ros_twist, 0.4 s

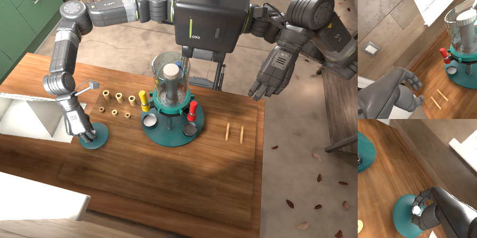R 612 -366 45, 0 1 -100, 86 51 1, 19, tips 15 30 124, 24 64 125, 7 64 125, -10 42 57, -22 41 52. L 447 189 280, 0 0 -100, -95 30 0, 20, tips 15 -30 124, 24 -65 126, 6 -64 125, -10 -40 66, -22 -39 59. Base. Camera 828 25 755, -44 -8 -89, -21 98 1

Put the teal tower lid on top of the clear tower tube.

right_twist: {linear: {x: -0.001, y: 0.001, z: 0.128}, angular: {x: 0.00, y: 0.00, z: 0.00}}
right_gripper: {position: 0.004}
right_thumb: {thumb_x: 0.000, thumb_y: 0.000, thumb_z: 0.000}
right_index: {index_x: 0.000, index_y: 0.000, index_z: 0.000}
right_middle: {middle_x: 0.000, middle_y: 0.000, middle_z: 0.000}
right_ring: {ring_x: 0.000, ring_y: 0.000, ring_z: 0.000}
right_little: {little_x: 0.000, little_y: 0.000, little_z: 0.000}
left_twist: {linear: {x: 0.000, y: -0.001, z: 0.001}, angular: {x: 0.00, y: 0.00, z: 0.00}}
left_gripper: {position: 0.020}
left_thumb: {thumb_x: 0.000, thumb_y: 0.000, thumb_z: 0.000}
left_index: {index_x: 0.000, index_y: 0.000, index_z: 0.000}
left_middle: {middle_x: 0.000, middle_y: 0.000, middle_z: 0.000}
left_ring: {ring_x: 0.000, ring_y: 0.000, ring_z: 0.000}
left_little: {little_x: 0.000, little_y: 0.000, little_z: 0.000}
cmd_vel: {linear: {x: 0.000, y: 0.000}, angular: {z: 0.000}}
